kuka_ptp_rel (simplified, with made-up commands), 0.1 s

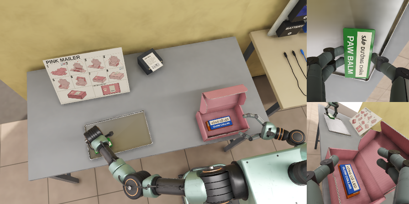R joints -41 12 131 84 -52 -22, 322 -69 1002, 51 83 -21, 78 -35 51, 72, tips 0 -45 146, 12 44 147, -12 44 147. L joints 12 53 55 52 -78 -11, 403 663 842, 1 2 -100, -96 -28 -2, 45, tips 0 31 145, 12 -31 146, -12 -31 146. Torso joints 788. Base. Camera 67 455 2185, 37 -8 -93, -20 -98 1

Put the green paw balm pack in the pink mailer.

R: PTP_REL {A1 0.13, A2 0.10, A3 -0.07, A4 0.04, A5 0.03, A6 0.12}
R: GRIP(72.3)
L: PTP_REL {A1 -1.19, A2 0.07, A3 4.11, A4 0.11, A5 -1.64, A6 1.43}
L: GRIP(30.3)
